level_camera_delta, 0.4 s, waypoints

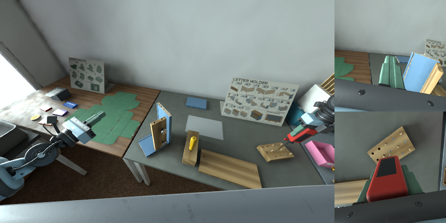R 646 462 306, -1 100 1, 97 1 -24, 42. L -284 349 336, 53 0 85, 85 0 -53, 0. Base. Head -3 45. Camera 1422, 0 70 71, 100 0 0

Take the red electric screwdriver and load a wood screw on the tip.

R500504500499501499490 L500500500 B500500500
